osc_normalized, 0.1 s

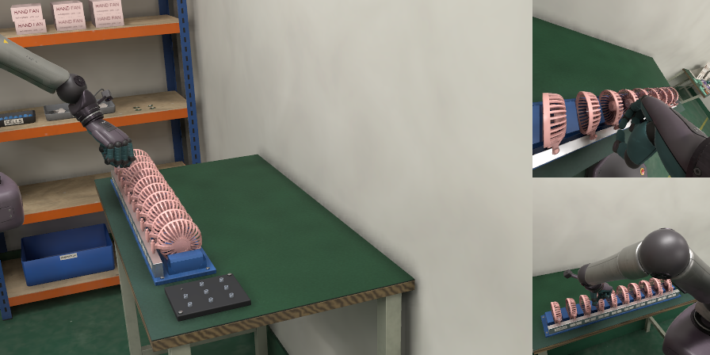R 473 155 887, -1 4 -100, 42 -91 -4, 0, tips 18 35 107, 19 52 108, 6 43 67, -10 40 60, -20 39 55. Base. Camera -249 -1376 1408, 58 74 -32, 77 -63 -5

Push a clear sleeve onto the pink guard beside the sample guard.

[0.053, 0.096, -0.025, 0.000, 0.000, 0.000, 1.00, 0.000, 0.000, 0.000, 0.000, 0.000, 0.000, 0.000, 0.000, 0.000, 0.000, 0.000, 0.000, 0.000, 0.000, 0.000, 0.000, 0.000, 0.000]
